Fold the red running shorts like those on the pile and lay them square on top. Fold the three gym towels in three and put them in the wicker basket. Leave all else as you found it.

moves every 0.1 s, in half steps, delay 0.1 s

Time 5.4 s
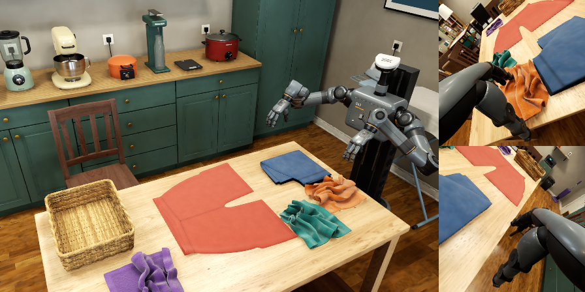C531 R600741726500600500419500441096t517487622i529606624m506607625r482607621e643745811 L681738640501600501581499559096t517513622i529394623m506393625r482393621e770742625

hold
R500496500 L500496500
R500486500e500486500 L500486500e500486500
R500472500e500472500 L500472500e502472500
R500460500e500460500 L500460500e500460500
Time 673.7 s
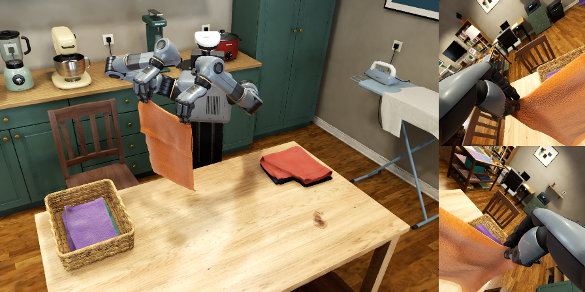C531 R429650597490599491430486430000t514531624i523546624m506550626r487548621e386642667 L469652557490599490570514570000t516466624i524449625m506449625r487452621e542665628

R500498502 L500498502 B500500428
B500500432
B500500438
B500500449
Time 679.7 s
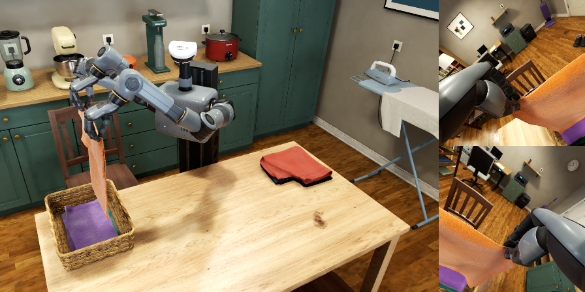C531 R376650573488599494412486454000t513532623i523546623m506550626r487548621e354642656 L402651524487599494588514546000t516466624i524449625m506449625r487452621e490665570

hold
hold
hold
hold
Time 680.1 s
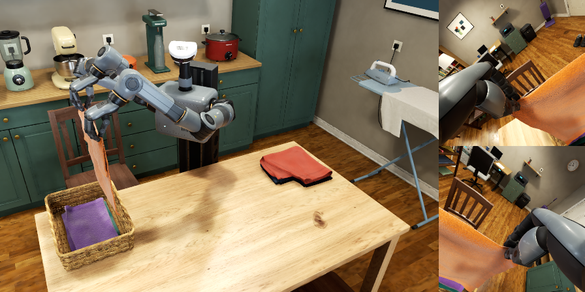C531 R376650573488599494412486454000t513532623i523546623m506550626r487548621e354642656 L402651524487599494588514546000t516466624i524449625m506449625r487452621e490665570

hold
hold
hold
hold
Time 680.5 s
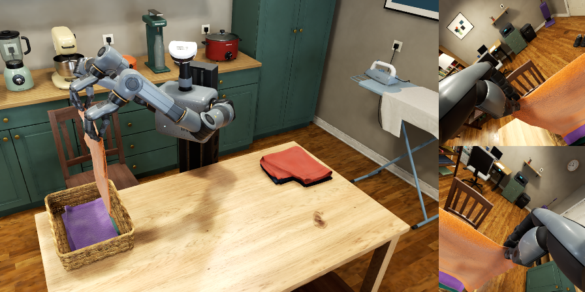C531 R376650573488599494412486454000t513532623i523546623m506550626r487548621e354642656 L402651524487599494588514546000t516466624i524449625m506449625r487452621e490665570

hold
hold
hold
hold
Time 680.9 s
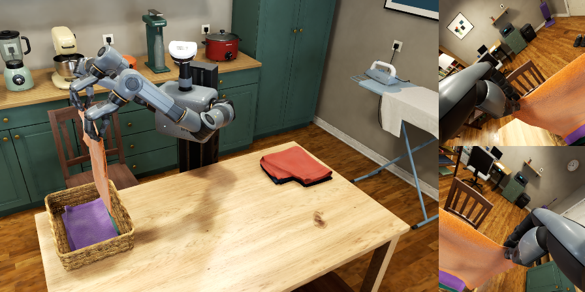C531 R376650573488599494412486454000t513532623i523546623m506550626r487548621e354642656 L402651524487599494588514546000t516466624i524449625m506449625r487452621e490665570

hold
hold
hold
hold
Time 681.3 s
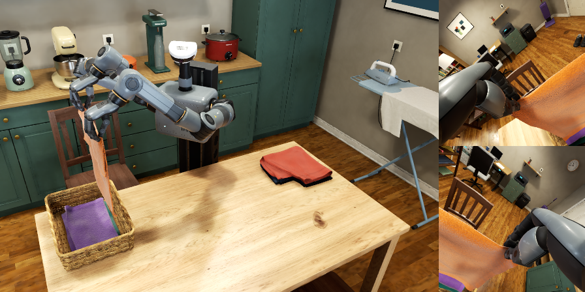C531 R376650573488599494412486454000t513532623i523546623m506550626r487548621e354642656 L402651524487599494588514546000t516466624i524449625m506449625r487452621e490665570

hold
hold
hold
hold
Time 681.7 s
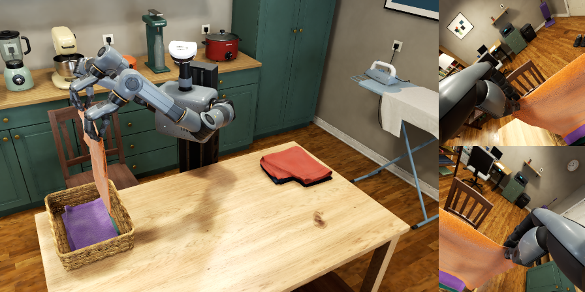C531 R376650573488599494412486454000t513532623i523546623m506550626r487548621e354642656 L402651524487599494588514546000t516466624i524449625m506449625r487452621e490665570

hold
hold
hold
hold
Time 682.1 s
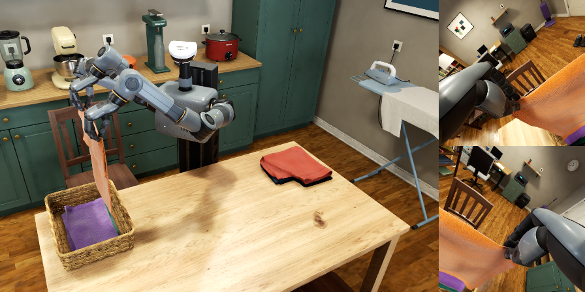C531 R376650573488599494412486454000t513532623i523546623m506550626r487548621e354642656 L402651524487599494588514546000t516466624i524449625m506449625r487452621e490665570

hold
R496498498 L496500498
R490500495e501494506 L490500495500500502500
R484500495500500502500e501492510 L485500493498500502500
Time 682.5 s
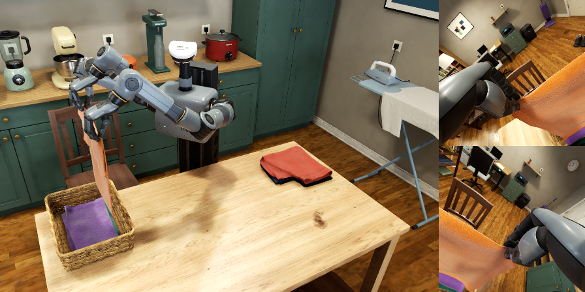C531 R375650573488599494412486454000t513532623i523546623m506550626r487548621e354643656 L402651523487599494588514546000t516466624i524449625m506449625r487452621e490665570

R481500492e501494512 L481502490498500502500
R475502490498500502500e501494512 L477502488498500504500
R471502487498500502500e501492514 L473504485497500506500
R471504485498500502500e499496510 L471504485495500506500
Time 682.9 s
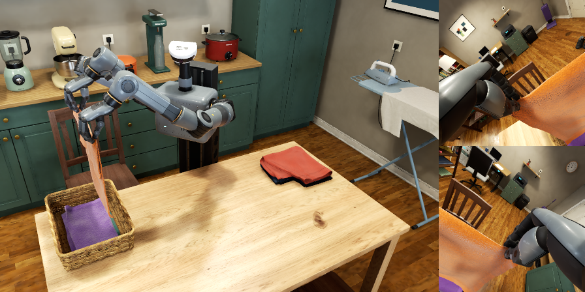C531 R370650571486599493413485454000t513532623i523546623m506550626r487548621e355641659 L397652521485599492587517546000t516466624i524449625m506449625r487452621e487663571

R471506485498500504500 L473506485496500504500
R471508487 L473508485498500504500
R473508487 L473508485497500506500
R473506487498500502500 L475508488497500506500
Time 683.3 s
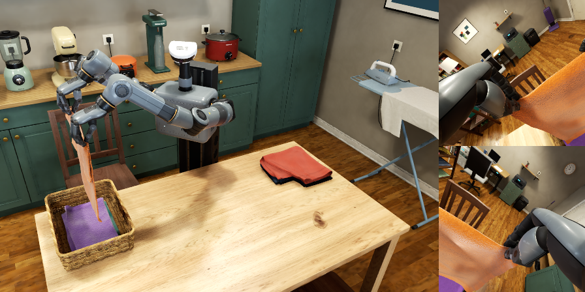C531 R364652568485599492413483454000t513532623i523546623m506550626r487548621e354641660 L391653518482598491587521546000t516466624i524449625m506449625r487452621e482662573

R475508488498500504500 L475508488497498506500
R477510488498500504500 L477510486495498506500
R477512488497500506500 L477512488495500506500
R477516490497500506500 L477516488495500506500
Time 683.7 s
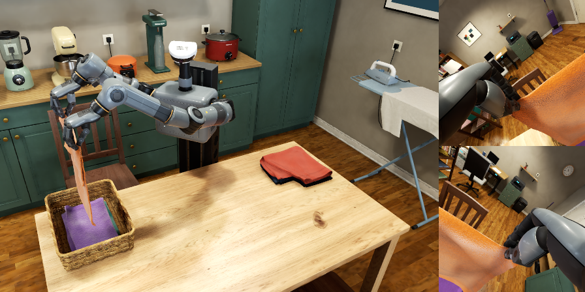C531 R359654565483598491413480454000t513532623i523546623m506550626r487548621e353643660 L385655515478597488585525546000t516466624i524449625m506449625r487452621e479662576

R477520490497500506500 L477520488497500506500
R477522490497500506500 L479522488497500506500
R479522488497500506500 L481522488495500508500
R481524490498500504500 L481524488495500508500
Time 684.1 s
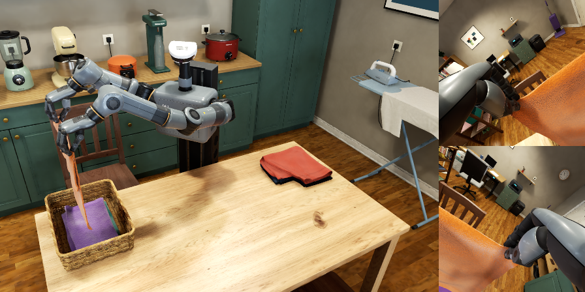C531 R354658562479597489414476454000t513532623i523546623m506550626r487548621e352645660 L380660512474595486584530545000t516466624i524449625m506449625r487452621e476663577

R483524490496500504500 L481526488497500506500
R483526492495500506500 L483524490497500506500
R481526492497500506500 L483524492497500506500
R483524492497500506500 L483526492497500506500
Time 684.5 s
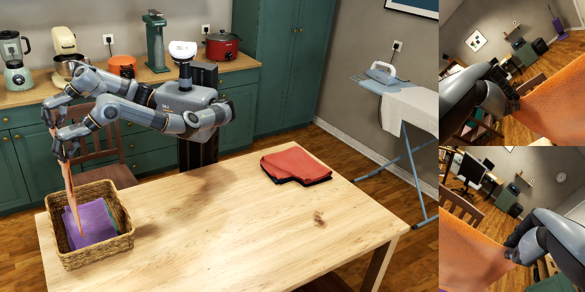C531 R349664560475596487415472455000t513532623i523546623m506550626r487548621e350648661 L376665510469594484583535544000t516466624i524449625m506449625r487452621e475667576

R485524491 L485526491498500504500
R487522493498500504500 L487524491498500504500
R488520495 L488518495496500504500
R492516497500500502500 L492514497
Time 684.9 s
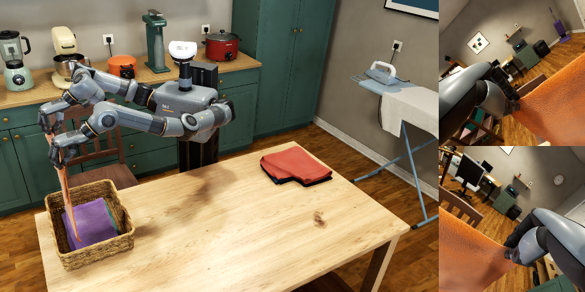C531 R346669558472595486416469455000t513532623i523546623m506550626r487548621e349650661 L373671508467593483582538544000t516466624i524449625m506449625r487452621e474670577

R496508500500500502500 L496508498
R498504500
L500500500500500502500
hold
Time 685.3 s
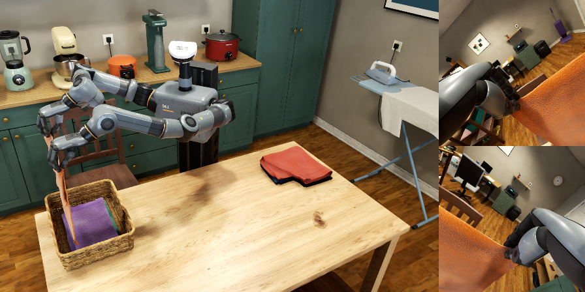C531 R345671558472595485416468455000t513532623i523546623m506550626r487548621e349651661 L372672508466592482581539543000t516466624i524449625m506449625r487452621e473672577

hold
L502500500
hold
R502498502
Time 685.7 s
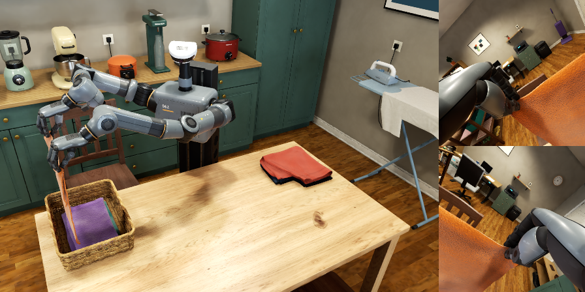C531 R345671558472595485416468455000t513532623i523546623m506550626r487548621e349651661 L372672508465592482581539543000t516466624i524449625m506449625r487452621e473672577

hold
R500498502
R500498502
hold
hold
